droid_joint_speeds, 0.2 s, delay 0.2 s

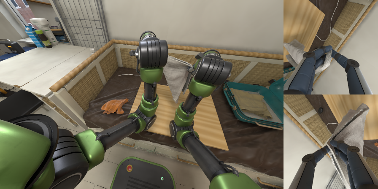R joints -17 44 136 -31 -97 -156, 602 -140 443, 73 9 -68, -63 48 -61, 0, tips 0 -5 146, 12 7 147, -12 10 149. L joints -30 51 132 -46 -95 -163, 586 86 496, 76 1 -65, 59 43 69, 0, tips 0 4 145, 12 -4 147, -12 -5 147. Torso joints 237. Base. Head 14 48. Camera 110 19 719, 65 16 -74, 24 -97 0

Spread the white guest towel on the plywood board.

[-0.02, -0.06, -0.22, 0.22, 0.11, 0.21, 1.00, 0.000, 0.000, 0.000, 0.000, 0.000, 0.000, 0.000, 0.000, 0.000, 0.09, 0.11, -0.12, 0.07, -0.03, -0.05, 1.00, 0.000, 0.000, 0.000, 0.000, 0.000, 0.000, 0.000, 0.000, 0.000, 0.000, 0.000, 0.000, 0.00, 0.00, 0.00]
